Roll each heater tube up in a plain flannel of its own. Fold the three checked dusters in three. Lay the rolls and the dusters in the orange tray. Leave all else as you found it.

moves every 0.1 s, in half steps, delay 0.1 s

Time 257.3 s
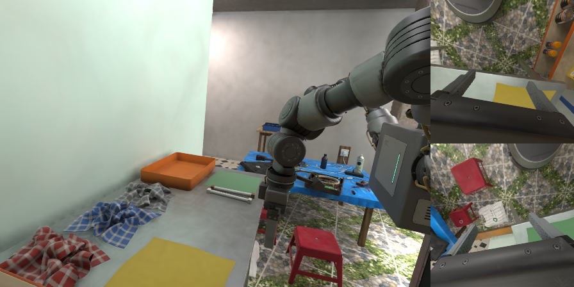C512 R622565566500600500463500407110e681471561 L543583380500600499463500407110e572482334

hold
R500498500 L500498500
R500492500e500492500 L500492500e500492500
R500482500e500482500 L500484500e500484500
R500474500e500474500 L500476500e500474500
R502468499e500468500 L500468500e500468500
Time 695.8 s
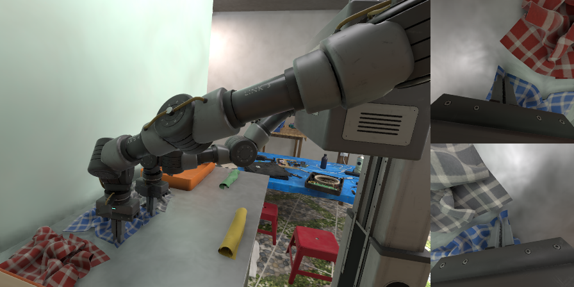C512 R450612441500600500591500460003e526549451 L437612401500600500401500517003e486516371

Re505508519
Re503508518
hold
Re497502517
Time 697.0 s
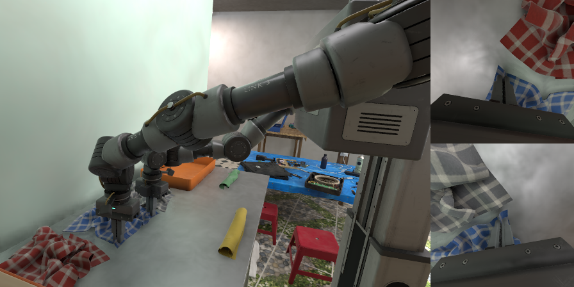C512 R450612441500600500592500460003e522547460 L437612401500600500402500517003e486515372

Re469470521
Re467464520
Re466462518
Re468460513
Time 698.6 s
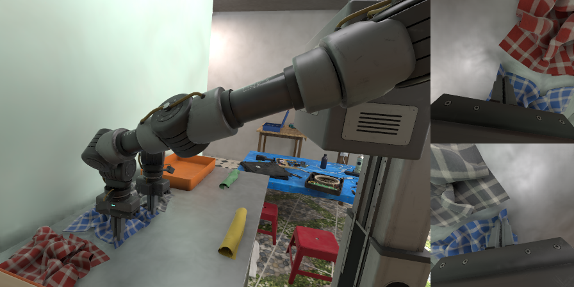C512 R452609439500600500594500466003e505525467 L438608399499600500403499524003e485517366

R511470490500492500500 L516472483500510498500
R509468490500494500500e493488509 L512468488
R507466495e483464517 L511466490500502500500
R510464496e474446529 L509464492500502502500e483478470
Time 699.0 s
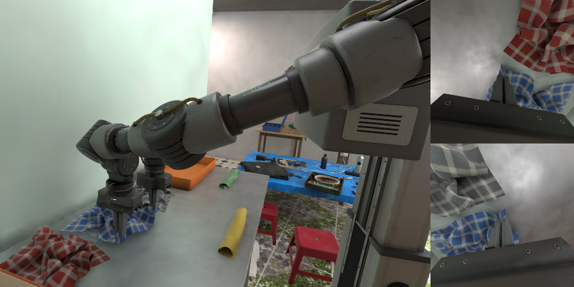C512 R453601437499600500596501471003e503522470 L441601396500600500404500529003e483521354

R516460499e476442536 L511460492e470450466
R520458501e479446536 L515456490500500498500e470444466
R518452501e481446533 L516452489e474446468
R518450501e485448531 L515450492e477446471
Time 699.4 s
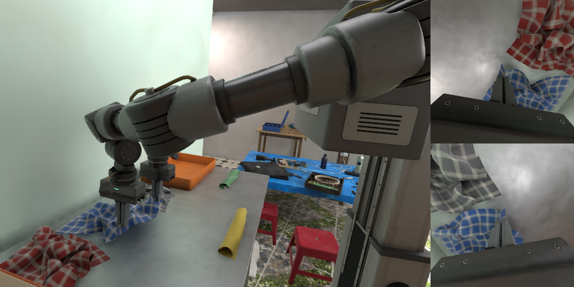C512 R457593437499600500596501471003e499511477 L444592394499600500404499529003e478510347

R514448502e486448527 L511448492e480446475
R512448502e487448522 L509448492e483448481
R511448502e489448518 L507448495e485450484
R509448503e490450514 L505450495e488450488
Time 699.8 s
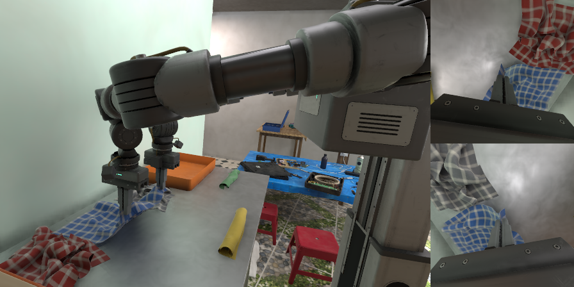C512 R459583438499600500596501470003e497502481 L446583392499600500404500529003e475502343

R505448503e492452511 L504448497e490450489
R500446502e493448509 L500446498e490448491
R500444502e493438507 L500442498e491438493
R500440500e495430505 L500440498e491432497
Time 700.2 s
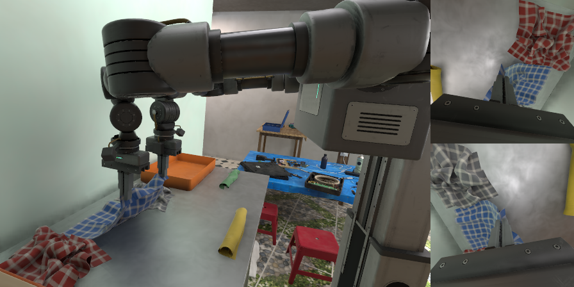C512 R460570438500600500596500470003e495488485 L446570392500600500404500529003e472488340

R502438500e497426505 L500438498e495432497
R502438502e501424504 L500438498e498430498
R500442502e502432502 L500442498e500436498
R500446502e504438499 L500446500e502438502
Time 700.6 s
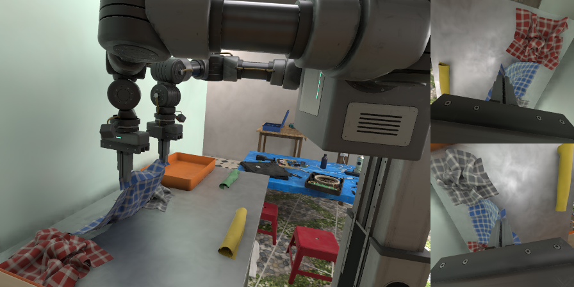C512 R460559438500600500596501470003e494476485 L446558391500600500404500529003e471477339

R500454500e504446497 L500456500e505448503
R500462502e506452497 L500462500e505454503
R500472500e506462497 L500472498e504464501
R500484500e504476497 L500482498e504474499
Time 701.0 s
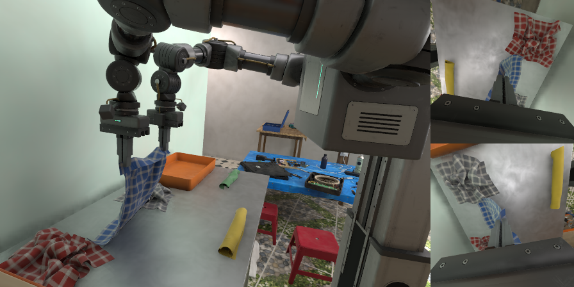C512 R460549439500600500596500470003e495462485 L446549391500600500404500529003e472463339

R500492500
L500498500
R500500500
hold
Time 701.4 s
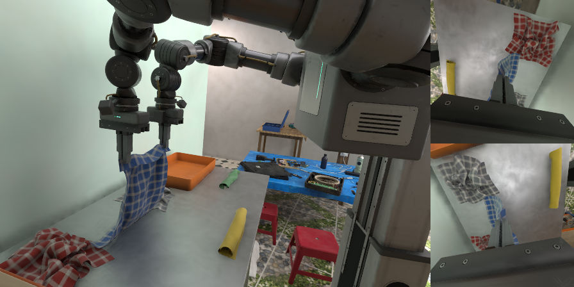C512 R460548439500600500596500470003e496461485 L446548391500600500404500529003e473462339

L500500500500502500500
hold
hold
hold
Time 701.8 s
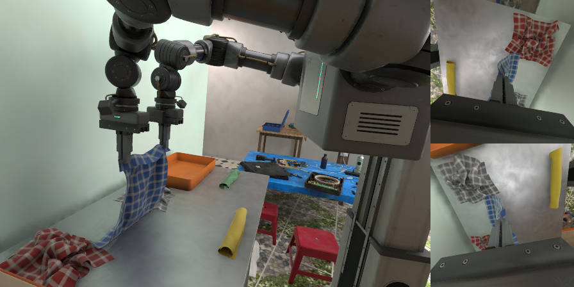C512 R460548439500600500596500471003e495461485 L446548391500600500404500530003e473462339

hold
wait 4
R502496500 L502496500
R504490501e504482499 L504490497e502484500
R507482503e506472501 L503482495e504474499
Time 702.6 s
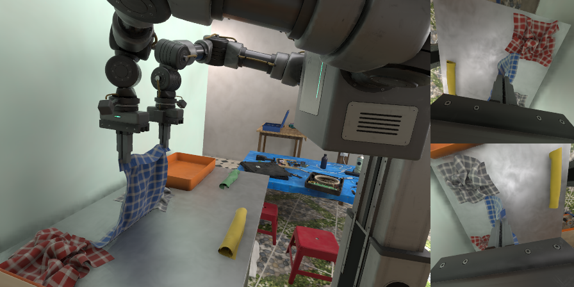C512 R461547439500600500596500471003e496460485 L446547391500600500404500529003e473460339

R509476503e509468503 L505476493e505470495
R511472504e509464503 L507472491e509464492
R509470505e511460502 L507468493e509460494
R509468503e511466502 L507470493e510462496
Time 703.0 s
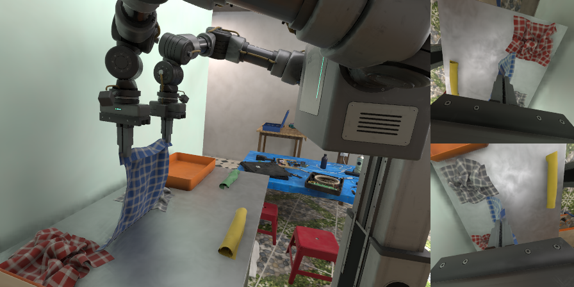C512 R462542440500600500596500471003e498452485 L447541389500600500404500529003e475453338

R507472503e509476503 L505472493e510468496
R506474501 L503474493e510470496
R504474501 L503474495e508474499
R504474501 L504474497e508476499
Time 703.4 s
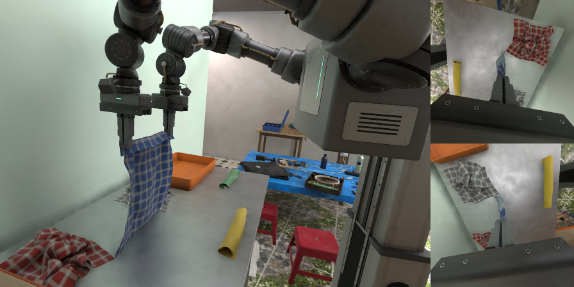C512 R464536440500600500596500471003e499447486 L448536388500600500404500529003e477447337

R505474503e510472498 L504472497
R504474501e512468496 L503476495
R506478499e510474496 L503478495
R504484501e506484497 L502484498
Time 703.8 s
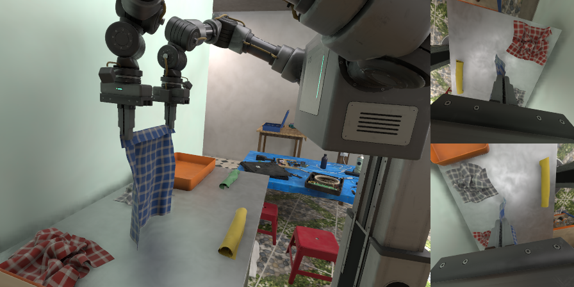C512 R465531440500600500596500471003e501442486 L448531387500600500404500529003e478443336

R502490502e504490499 L500490500
L500494500
hold
hold
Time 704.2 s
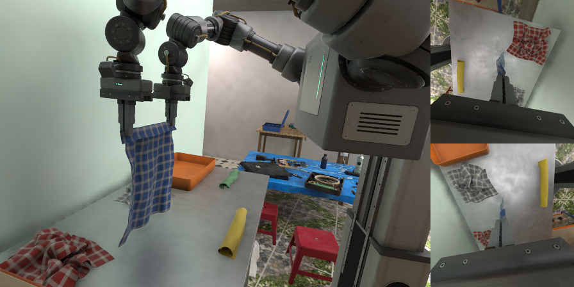C512 R465529440500600500596500471003e502440486 L448529387500600500404500529003e478442336

hold
R500498500
hold
hold
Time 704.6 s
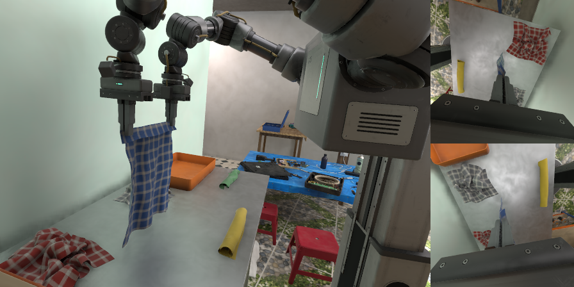C512 R465529440500600500596500471003e502440486 L449529387500600500404500529003e478442336

hold
hold
hold
hold
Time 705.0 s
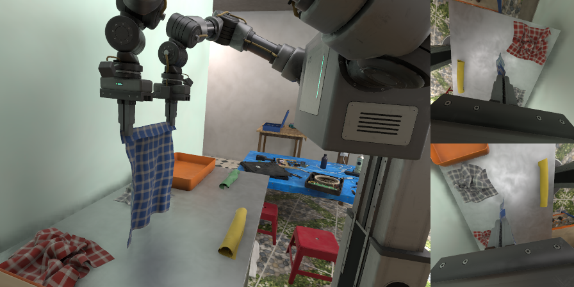C512 R465529440500600500596500471003e502440486 L448529387500600500404500529003e478442336

hold
hold
hold
hold
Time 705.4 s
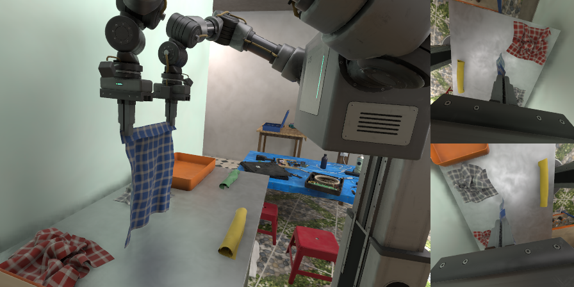C512 R465529440500600500596500471003e502440486 L448529387500600500404500529003e478442336

hold
hold
hold
hold
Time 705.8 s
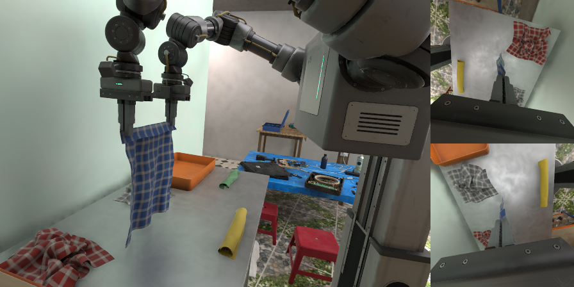C512 R465529440500600500596500471003e502440486 L448529387500600500404500529003e478442336

hold
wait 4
R502508500 L502508500
R504514499 L504514499
R506522499 L506522497
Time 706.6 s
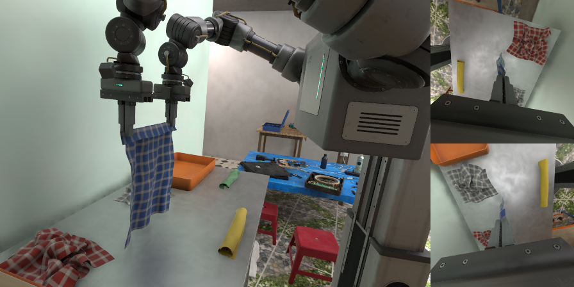C512 R465531440500600500596500470003e502441486 L449531387500600500404500530003e478443336

R508524499 L508524497
R510524498 L509524494
R514522498 L511520494
R517518495 L515520495
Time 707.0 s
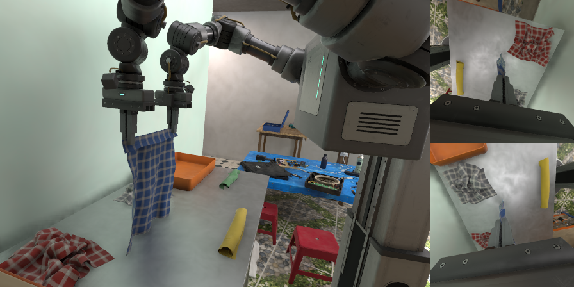C512 R467536440500600500596500470003e501444487 L451536386500600500404500530003e477446334

R519518495 L519518495
R521518494 L523518492
R523520494 L523518492
R523520492 L523520492
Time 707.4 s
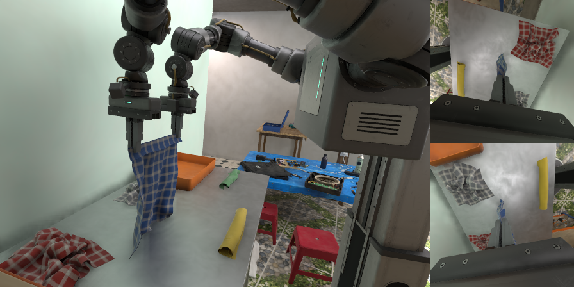C512 R471540439500600500596500470003e500447488 L455540385500600500404500529003e476448331

R523520492 L523522492
R525522492 L523524494
R525524494 L523524494
R525526494 L525524492
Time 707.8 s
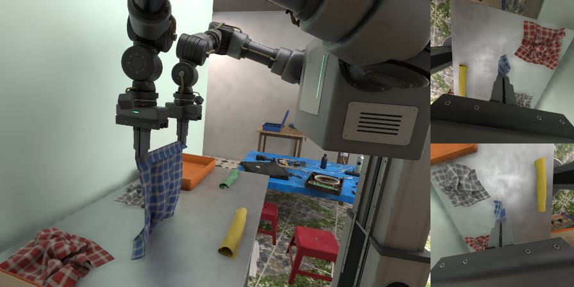C512 R477545437500600500596500471003e499450488 L460545383500600500404500529003e475451329

R525526492 L527526492
R527526492e495512495 L527528492
R527526492 L527526492
R527526492 L527526492
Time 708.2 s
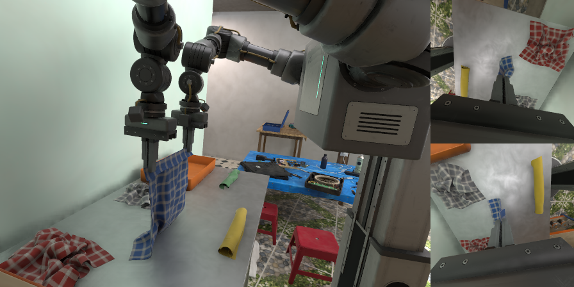C512 R481550436500600500596500471003e498453488 L465550382500600500404500529003e475454328

R525526492 L525526492
R523524494 L523524492
R525526494 L525524492e498512500
R525526492 L527526492e498512498
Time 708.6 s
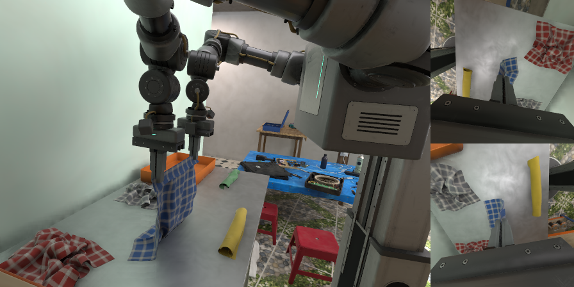C512 R486555434500600500596500471003e497456487 L470555380500600500404500529003e474458326

R527526492 L527526492e498516498
R527526494 L527526492
R525524494 L525524492
R521520493 L521522493
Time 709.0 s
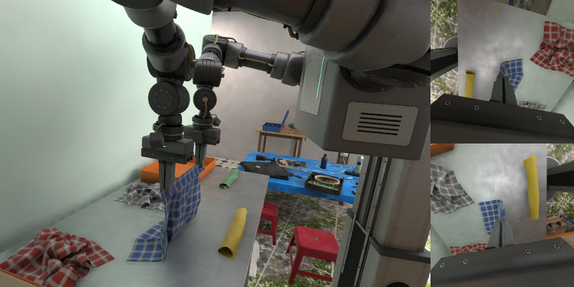C512 R492561432500600500596500471003e496461485 L476561379500600500404500529003e474461326

R519518495 L517518495
R516514497 L513512496
R508508499 L510508496
R504504499
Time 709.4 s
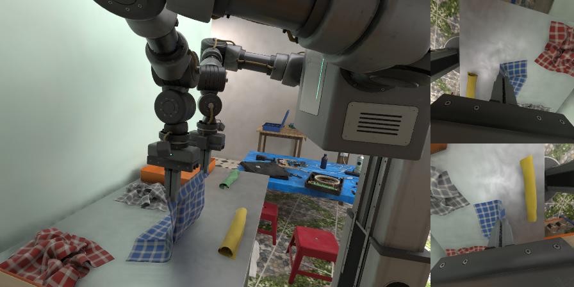C512 R496565431500600500596500471003e495465484 L479564377500600500404500530003e473464325

L502502500
hold
hold
hold
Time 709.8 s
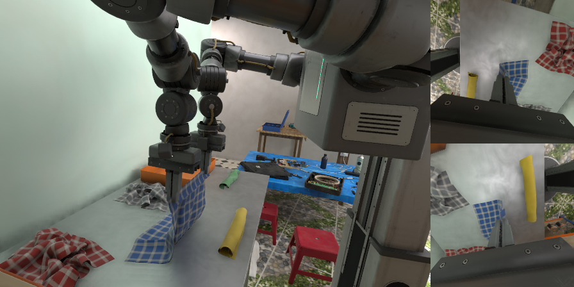C512 R496565431500600500596500471003e495465483 L480565377500600500404500530003e473465325

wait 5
R506500499 L506500497
R513500496 L513500496
R523502494 L523502492
R533504491 L531502489
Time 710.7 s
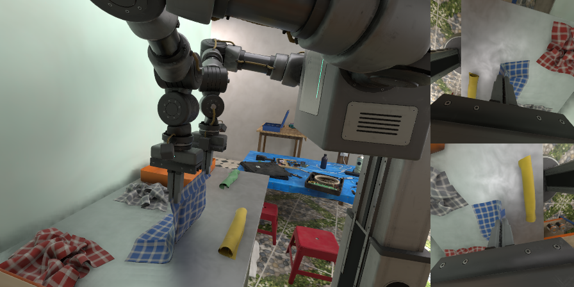C512 R498565430500600500596500470003e494465483 L482565377500600500404500530003e473465325

R541504489e497500480 L540504485
R545504489 L544504485
R547504488 L546504482
R547504488 L544504483
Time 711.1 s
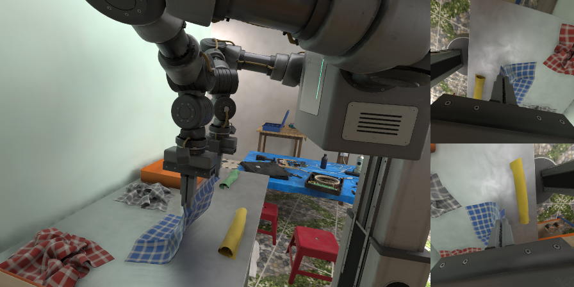C512 R507566428499600500596501470003e494466478 L491566374500600500404499530003e473466324

R543504489 L542504485e499502508
R537504492 L536504486e500502510
R530502495 L527502490e499502508
R520500497 L517502491e499500504
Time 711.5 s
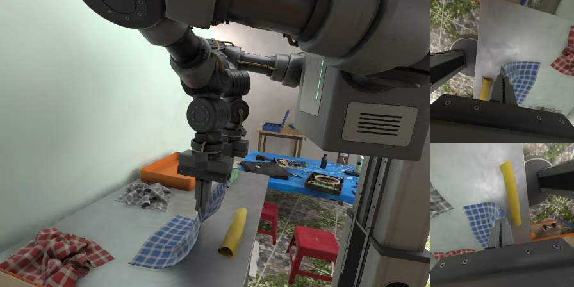C512 R515567426500600500596500471003e493467474 L498566371500600501404499530003e473467325

L507502495
hold
hold
hold
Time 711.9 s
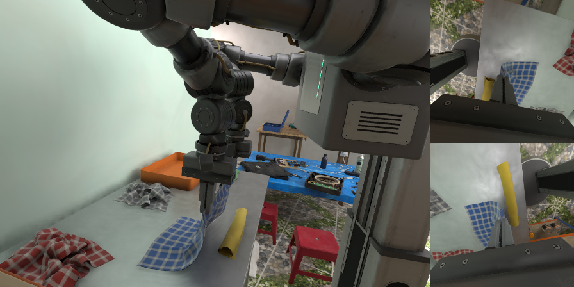C512 R516567425500600500596500471003e493467472 L500567371500600501404500530003e473467326

hold
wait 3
R495498505 L494496499
R489494506 L488494502
R481490509 L480490503
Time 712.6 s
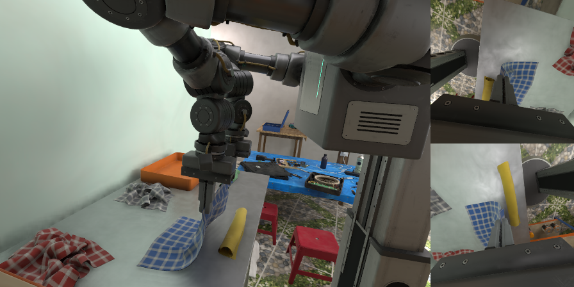C512 R516566425500600500596500471003e493467473 L499566371500600501404500530003e473467326

R474486512 L473486506
R466484514 L465484508
R464486514 L461486508
R464490514 L461488508
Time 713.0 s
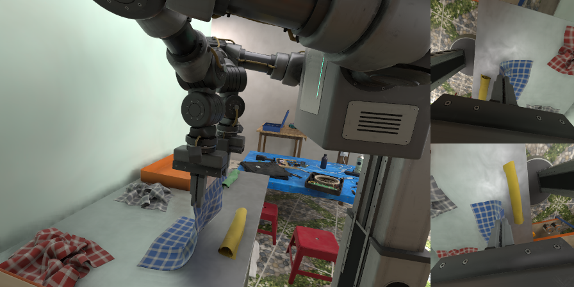C512 R509563427500600500596500471003e494464478 L492563373500600501404500530003e473464324

R464492514 L463492510
R466496514 L465498508
R468500513 L467502507
R468506513 L467506507
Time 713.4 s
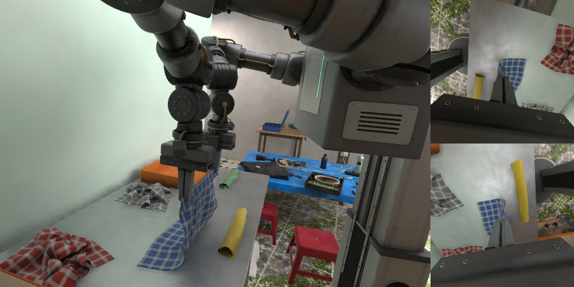C512 R502563429500600500596500471003e494463482 L485562375500600501404500530003e473463324

R468508513 L467508507
R470510513e502500510 L469510507
R470510513 L471510507
R471510511 L473512506
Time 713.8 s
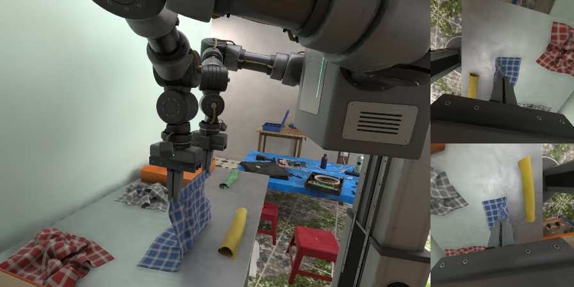C512 R496565431500600500596500471003e495464484 L479564377500600500404500530003e473465325

R475512510 L474512504
R477516510 L476516504
R479518509 L476518504
R479520509 L478518504
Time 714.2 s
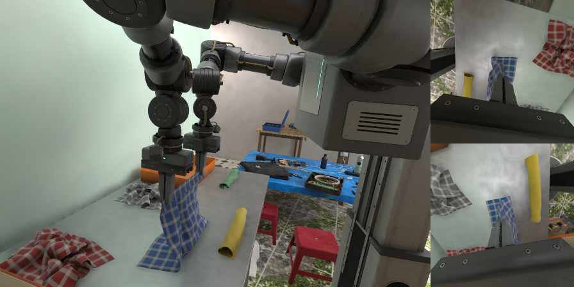C512 R491568433500600500596500471003e495467485 L474568379500600501404500530003e473468326

R479520509 L480518503e498508514
R481518509 L480520503
R484518511 L481520505
R481520509 L480520503
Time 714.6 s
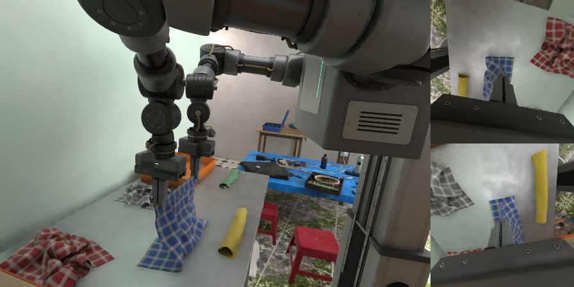C512 R487572434500600500596500471003e494470485 L470572380500600500404500530003e472470328

R479520509 L478520504
R479522509 L478520504
R479522509 L479522506
R479522509 L479522506
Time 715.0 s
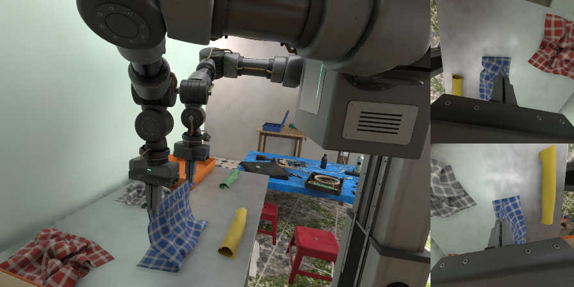C512 R483576435500600500596500471003e494473485 L466576381500600500404500530003e472473330

R479522509 L478522504
R481520509 L480520503
R485516508 L482516503
R489512506 L488512500
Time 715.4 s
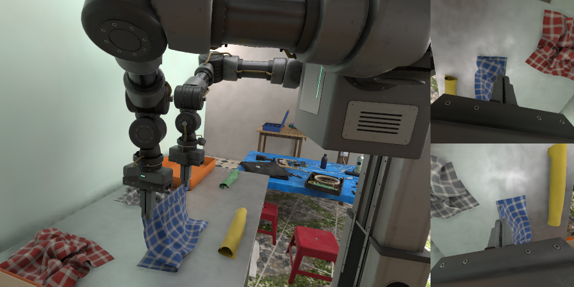C512 R479580437500600500596500471003e494477485 L463580382500600500404500530003e471477332

R491508506 L492508499
L496504499
hold
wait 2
R497504505 L496504499
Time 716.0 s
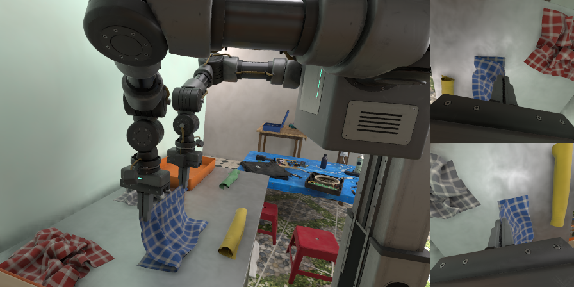C512 R478581437500600500596500471003e494477485 L462581382500600500404500530003e471477333

R493508505 L492506499
R489512506 L486512502
R485516508 L482516503
R481520509 L480520503
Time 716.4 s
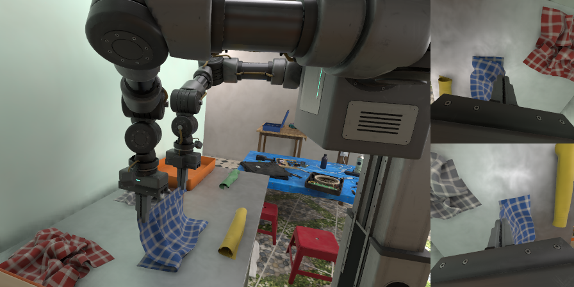C512 R476584437500600500596500471003e494479484 L460584383500600500404500530003e471479334

R479520509 L480520503
R481520509e499508492 L480520503
R483518509 L482518503
R485518508 L484518503e501508516
